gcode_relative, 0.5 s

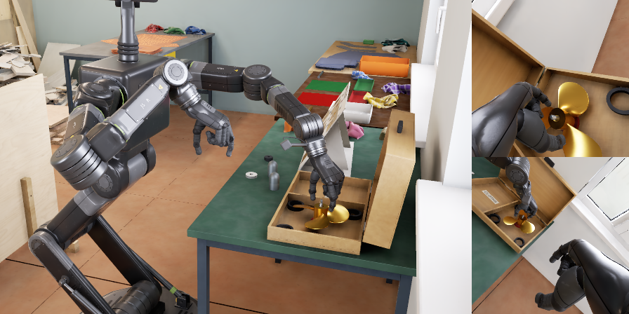R 392 -238 1081, 0 0 -100, 97 23 0, 41, tips 15 8 124, 15 85 126, 6 43 74, -10 40 66, -21 39 60. L 643 -21 885, -5 6 -100, -83 55 8, 39, tips 15 -10 125, 15 -83 126, 6 -43 74, -10 -40 66, -21 -39 59. Base. Camera 875 -1418 1556, -32 88 -36, 94 34 2

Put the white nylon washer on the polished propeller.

T1 G91 G1 X0.0 Y0.0 Z0.0 A0.0 B0.0 C0.0 S41.3
T2 G91 G1 X-35.9 Y37.6 Z57.2 A-1.3 B-0.9 C-1.7 S38.6
